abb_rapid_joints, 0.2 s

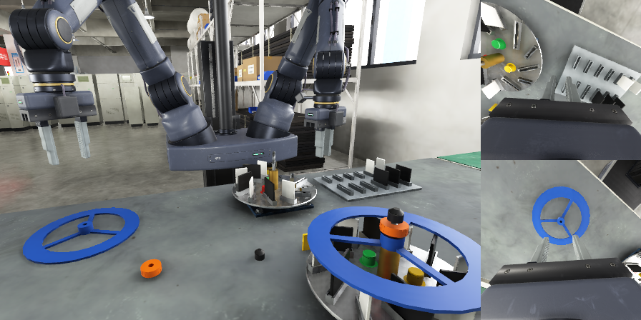R joints 19 17 -7 100 -19 56 -53, 401 -416 172, 0 0 -100, -61 79 0, 46. L joints -7 24 0 123 -32 40 48, 365 182 110, 0 0 -100, -27 96 0, 19. Torso joints 526. Base. Camera 975 -228 296, -92 26 -28, 28 96 -3
T_ROB_R: MoveAbsJ [19.2,16.6,-7.3,99.9,-19.5,56.2,-53.5], vmax, fine, tool0;
T_ROB_R: g_MoveTo 46.4;
T_ROB_L: MoveAbsJ [-6.6,23.9,0.3,123.2,-31.6,40.1,48.0], vmax, fine, tool0;
T_ROB_L: g_MoveTo 18.8;
Set_torso [525.8];
Set_base [0.0,0.0,0.0];

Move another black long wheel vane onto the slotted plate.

T_ROB_R: MoveAbsJ [19.2,16.6,-7.3,99.9,-19.5,56.2,-53.4], vmax, fine, tool0;
T_ROB_L: MoveAbsJ [4.9,22.9,0.3,117.8,-30.9,41.7,27.5], vmax, fine, tool0;
Set_base [-0.1,0.0,0.0];
